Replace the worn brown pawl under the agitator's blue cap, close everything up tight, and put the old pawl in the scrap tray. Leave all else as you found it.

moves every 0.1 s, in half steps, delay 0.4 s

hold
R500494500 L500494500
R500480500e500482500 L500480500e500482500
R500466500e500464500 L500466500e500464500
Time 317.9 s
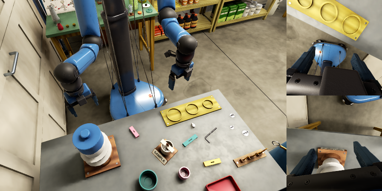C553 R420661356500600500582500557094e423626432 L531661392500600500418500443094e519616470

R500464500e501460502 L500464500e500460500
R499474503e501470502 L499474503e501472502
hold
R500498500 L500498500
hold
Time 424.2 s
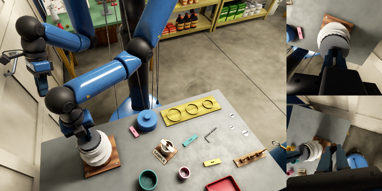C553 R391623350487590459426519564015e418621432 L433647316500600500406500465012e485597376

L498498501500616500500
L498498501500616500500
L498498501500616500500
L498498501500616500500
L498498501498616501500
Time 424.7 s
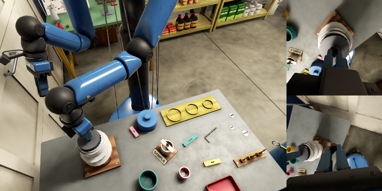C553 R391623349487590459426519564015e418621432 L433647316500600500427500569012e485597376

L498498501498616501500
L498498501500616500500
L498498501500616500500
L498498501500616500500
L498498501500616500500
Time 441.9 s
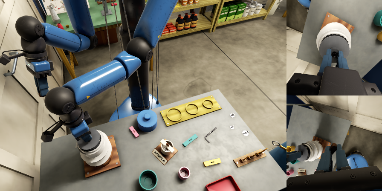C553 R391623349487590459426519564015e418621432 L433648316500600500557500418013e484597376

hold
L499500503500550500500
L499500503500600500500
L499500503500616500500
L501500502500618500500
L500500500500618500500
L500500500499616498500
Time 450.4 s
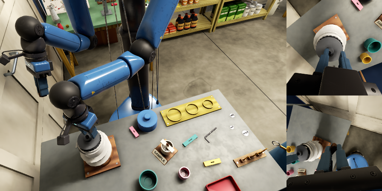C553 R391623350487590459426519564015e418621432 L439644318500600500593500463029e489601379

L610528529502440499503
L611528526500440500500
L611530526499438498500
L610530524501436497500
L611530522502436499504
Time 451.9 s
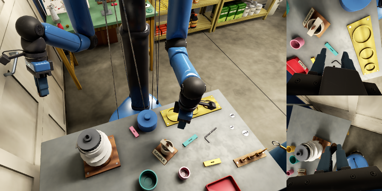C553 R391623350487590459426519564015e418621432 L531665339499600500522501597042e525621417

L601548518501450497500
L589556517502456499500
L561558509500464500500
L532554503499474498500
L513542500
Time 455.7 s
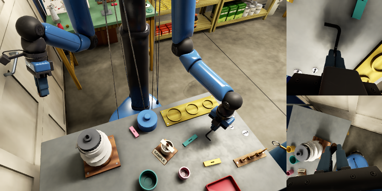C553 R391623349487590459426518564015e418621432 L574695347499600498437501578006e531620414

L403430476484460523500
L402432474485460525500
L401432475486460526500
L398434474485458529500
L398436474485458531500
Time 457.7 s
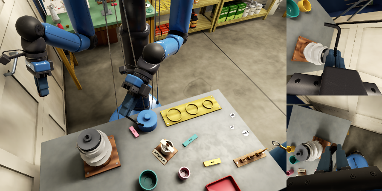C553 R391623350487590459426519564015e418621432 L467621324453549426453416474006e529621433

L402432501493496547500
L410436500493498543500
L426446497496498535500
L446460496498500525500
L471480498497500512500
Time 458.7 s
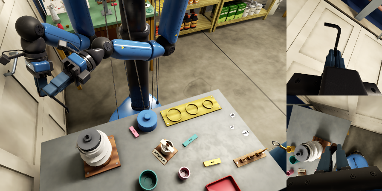C553 R391623350487590459426519564015e418621432 L421589322446500416528406482006e512620415

hold
L502500499
L502500499
hold
L500500500
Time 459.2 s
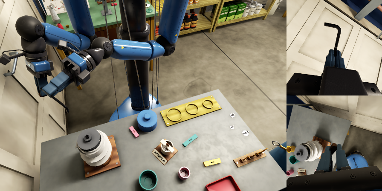C553 R391623350487590459426519564015e418621432 L421589322446500416528406482006e512620415

hold
R500502500 L500502500
R500512500e499510498 L500510500e500510500
R500524500e499524498 L500522500e500524500
R500534500e498536496 L500534500e500536500
R500542500e500540500 L500544500e500542500
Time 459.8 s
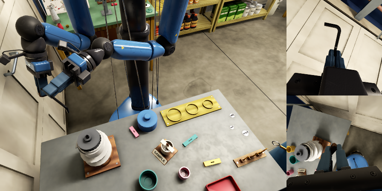C553 R391623350487590459426519564015e418621432 L421589322446500416528406482006e512620415

R500550500e502542505 L500552500e503542503
R500550500e502540505 L500550500e503542503
R500542500e501540502 L501542502e500540500
R501538502e499540498 L501538502e500540500
R500538500e499540498 L500538500e500540500
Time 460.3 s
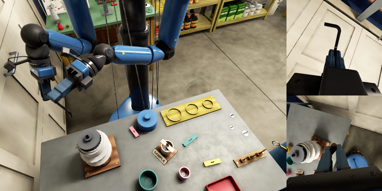C553 R391631349487590459426519564015e418628433 L421597322446500416528406482006e513627415

R500540500e499540498 L500540500e500540500
R500540500e499540498 L500540500e500540500
R500540500e499540498 L500538500e500540500
R500538500e499540498 L500536500e499540498
R500538500e499540498 L500538500e500540500
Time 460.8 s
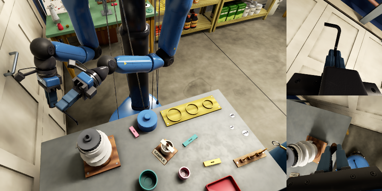C553 R391642350487590459426519564015e418640434 L421609322446500416528406482006e513639415

R501538502e499540498 L500540500e500540500
R501538502e499540498 L500540500e500540500
R500538500e499540498 L500538500e500540500
R500534500e498540495 L500534500e499540498
R500526500e497540488 L501526502e497538497
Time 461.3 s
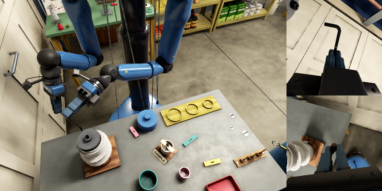C553 R391655349487590459426519564015e418651433 L421621322446500416528406482006e513650415

R500514500e498526490 L501514502e497524497
hold
hold
hold
hold
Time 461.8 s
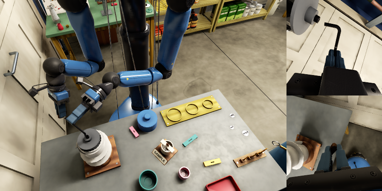C553 R391665349487590459426519564015e418662432 L421631322446500416528406482006e513661415

hold
R500502500 L500506500501500502500
L499512503
L499512503
L501510502
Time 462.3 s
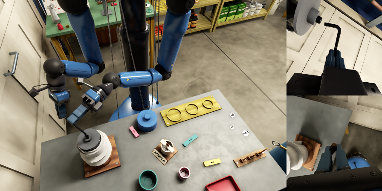C553 R391665350487590459426519564015e417663432 L421631322446500416528406482006e512662415

L504508498
L505508496
L505506496
L506506495
hold
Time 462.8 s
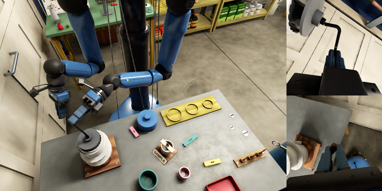C553 R391665350487590459426519564015e418663432 L421633323446499416529406482006e513662416

hold
hold
L497514499496500486500
L491522504486498474500
L489524505484498470500
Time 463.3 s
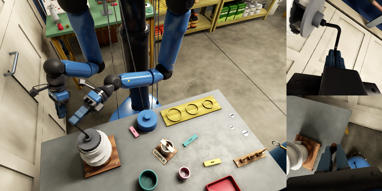C553 R391665350487590459426519564015e418663432 L422633322446499416529406482006e514662416

L491524504485500472500
L493524503487500475500
L495522504491500480500
L501516506497510488500
L506512508501520497500
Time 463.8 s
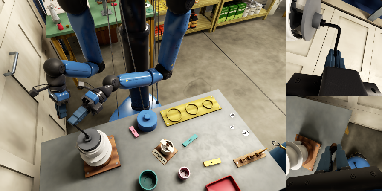C553 R391665350487590459426519564015e418663432 L419637324446499416512401493006e513662416

L509508511504522500500
L511508510504522500500
L510508508504524500500
L510508508504522500500
L512508508504522500500
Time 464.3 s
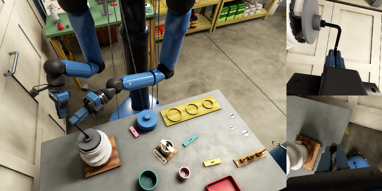C553 R391665350487590459426519564015e418663432 L419639326437499422500400502006e516663417

L512508508504522500500
L508506503504514500500
hold
hold
hold
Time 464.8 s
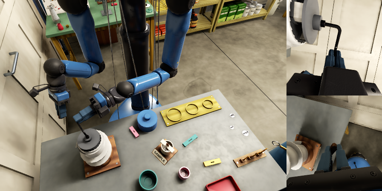C553 R391665350487590459426519564015e418663432 L422639329422499438500400502006e521663420

L505508502504510500500
L511508506504520500500
L513508505504522500500
L513508505504522500500
L513502505502522499500
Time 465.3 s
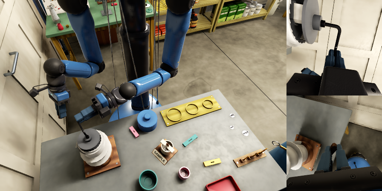C553 R391665350487590459426519564015e418663432 L422639329419499442500400501006e521663420

L513502505502524499500
L513502505500524500500
L512502503500522500500
L507502501
L504502498501504497500
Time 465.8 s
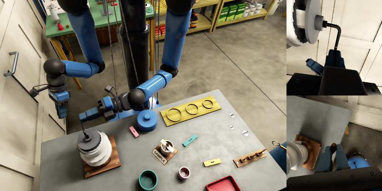C553 R391665350487590459426519564015e418663432 L426640331408500461500400500006e521663419

L502502499
hold
L502502499500502500500
L507502501500510500500
L514502502500518500500
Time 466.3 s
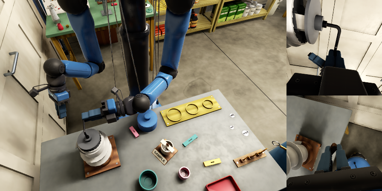C553 R391665350487590459426519564015e418663432 L428640332404500473500400500006e520663415

L516502501500522500500
L518502501499522498500
L518502501499522498500
L520502500500522500500
L522502499500522500500
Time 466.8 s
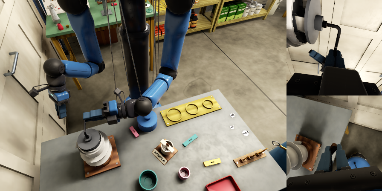C553 R391665350487590459426519564015e418663432 L429640332402499483501400500006e519663413

L522502499499522498500
L523502496499520498500
L523502496500520500500
L518502496500512500500
L514502496
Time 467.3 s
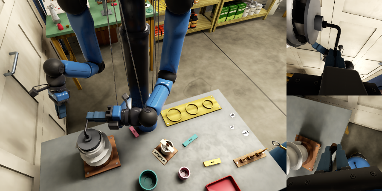C553 R391665350487590459426519564015e418663432 L432640333400499502501400500006e517661404

hold
hold
L499502498499486498500
L488500499499476498500
L492500497500482500500
hold
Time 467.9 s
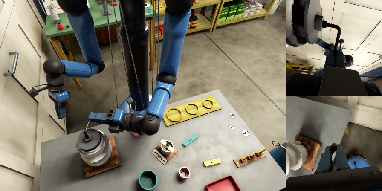C553 R391665350487590459426519564015e418663432 L435640333401499516500400500006e516659397

L499500498
hold
hold
hold
L499500498498500501500
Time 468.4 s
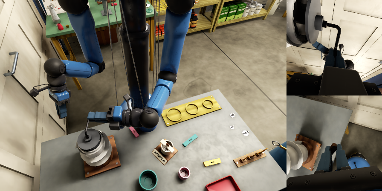C553 R391665350487590459426519564015e418663432 L434640333400500505500400500006e517661403

L500500500
L500496500497500499500
L500492500
L500486500498500501500
L500486500
L500488500501500502500
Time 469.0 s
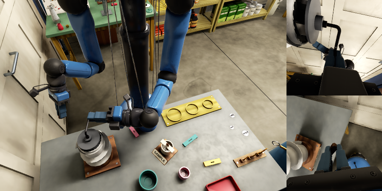C553 R391665350487590459426519564015e418663432 L433640333400500504500400501006e517661403

L500488500503500501500
hold
L500498500502500499500
hold
hold
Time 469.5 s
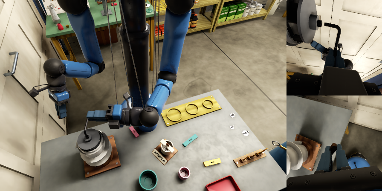C553 R391665349487590459426519564015e418663432 L433637333400500504500400501006e517661402

L500498500
R500492500e499492498 L500492500e500492500
R500482500e499482498 L500482500e500482500
R500470500e500470500 L501472502e500470500
R501460502e499462498 L501462502e500462500
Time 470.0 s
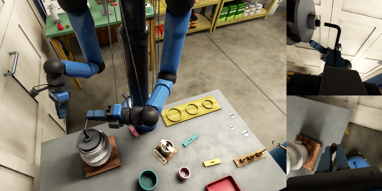C553 R391665349487590459426519564015e418663432 L433636333400500504500400500006e517660402

R501452502e497460493 L501452502e498458496
R500452500e497460493 L500452500e498460496
R500456500e498460495 L500454500e499460498
R500462500e500460500 L500460500e500460500
R500462500e500460500 L500462500e500460500
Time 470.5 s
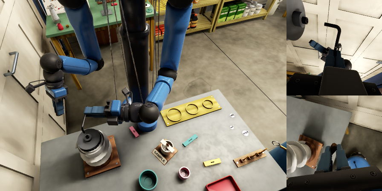C553 R391659349487590459426519564015e417657432 L433630333400500504500400500006e517654402

R500460500e499460498 L501460502e500460500
R500458500e499460498 L501460502e500460500
R501460502e499460498 L500460500e500460500
R500462500e501460502 L500462500e500460500
R500462500e500460500 L500460500e500460500
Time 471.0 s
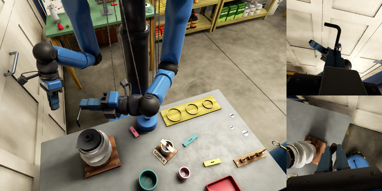C553 R391646349487590459426519564015e417646431 L433616333400500504500400500006e517643402

R500462500e500460500 L500462500e500460500
R500460500e500460500 L500462500e500460500
R501460502e500460500 L500460500e500460500
R501462502e500460500 L501460502e500460500
R500466500e502460504 L499464503e500460500
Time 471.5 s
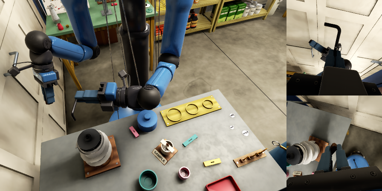C553 R391636349487590459426519564015e417635431 L434606333400500504500400500006e517632402

R500472500e502460510 L498474501e502462504
R500484500e503474507 L500486500e501476502
hold
hold
hold
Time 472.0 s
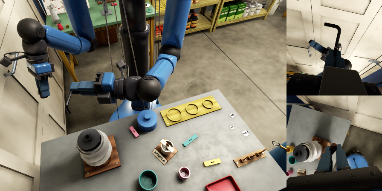C553 R391624349487590459426518564015e417624431 L433595333400500504500400500006e517621402

hold
hold
L523516503496500495500
L549538506492500488500
L571558507489502481500
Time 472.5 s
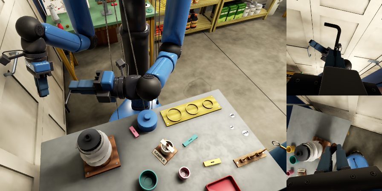C553 R391623349487590459426519564015e418621432 L433594333400500504500400500006e517618402

L585570507485502476500
L593576506483502473500
L596580507481504469500
L596580507481506467500
L596580509481506467500
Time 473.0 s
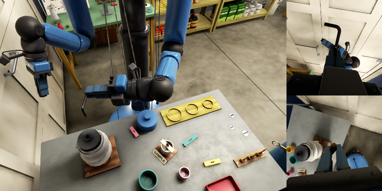C553 R391623349487590459426519564015e418621432 L445604334401511505489401507006e520619405

L600578507482508466500
L603576508482510464500
L603576508482510464500
L605574509482512464500
L608570510483512462500
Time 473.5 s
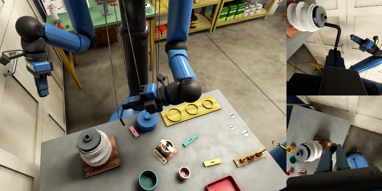C553 R391623349487590459426519564015e418621432 L472626336408540504463411525006e525620411

L609568512483514462500
L609568512483516464500
L611566511485516463500
L613562512485516463500
L613560512488516464500
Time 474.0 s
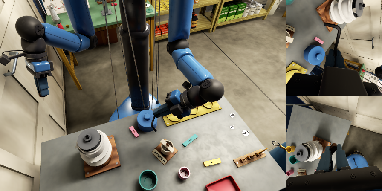C553 R391623349487590459426519564015e418621432 L501646338427568503440433544006e527620413

L615562511490518463500
L615560511490518463500
L613560512490518465500
L613562512491518467500
L609568512494518468500
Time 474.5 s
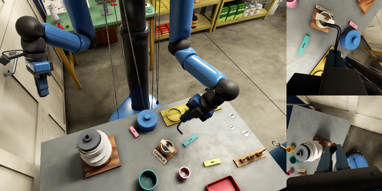C553 R391623349487590459426519564015e418621432 L532664342453588502431461561006e529621414

L602572511494516468500
L589578508495516469500
L571580507496514473500
L544570504498510481500
L522554499499506487500
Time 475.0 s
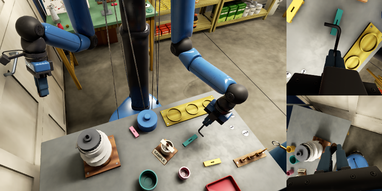C553 R391623349487590459426519564015e418621432 L562682345482598501434487574006e531620413

L508538498498504492500
L502526499498502496518
L500514500
hold
hold
